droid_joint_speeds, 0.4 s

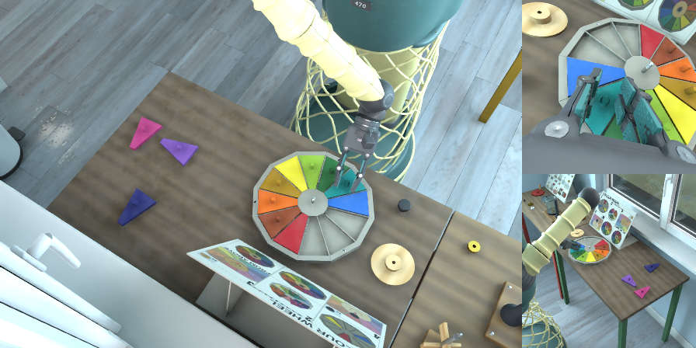R joints 116 -8 48 124 44 70 142, 580 182 858, 73 11 -68, 16 -99 1, 32. Torso joints 639. Camera 1171 336 1977, -39 -28 -88, -53 85 -4

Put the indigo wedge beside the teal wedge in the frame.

[0.19, 0.22, -0.03, 0.13, -0.13, -0.21, -0.14, 0.68, 0.000]
